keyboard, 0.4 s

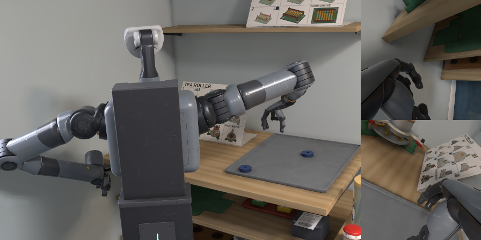R 375 599 1800, -2 100 -2, -69 0 73, 66, tips 16 6 123, 27 88 124, 6 88 124, -13 41 67. L -376 807 1675, 0 100 0, 10 0 -100, 16, tips 18 -24 107, 26 -69 109, 6 -44 75, -13 -40 67. Base. Camera 1530, -2 29 96, 100 7 0

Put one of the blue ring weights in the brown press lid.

R> d84 f35 s19 e8
